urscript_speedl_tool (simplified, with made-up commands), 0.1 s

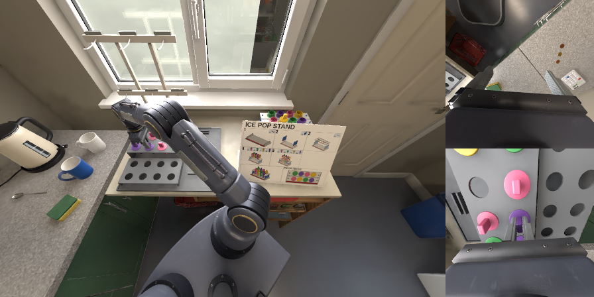R -382 595 476, 0 100 0, 2 0 -100, 11. L -590 368 -137, 0 100 0, -71 0 -70, 110. Base. Head -45 53. Camera 689, 0 79 61, 100 0 0

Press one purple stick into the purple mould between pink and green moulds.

right: speedl(in_tool([0.000, 0.000, 0.000, 0.00, 0.00, 0.00]), a=5)
right: rq_move(255)
left: speedl(in_tool([0.000, 0.000, 0.000, 0.00, 0.00, 0.00]), a=5)
left: rq_move(0)
set_base([0.000, 0.000, 0.00])
set_head([0.00, 0.00])
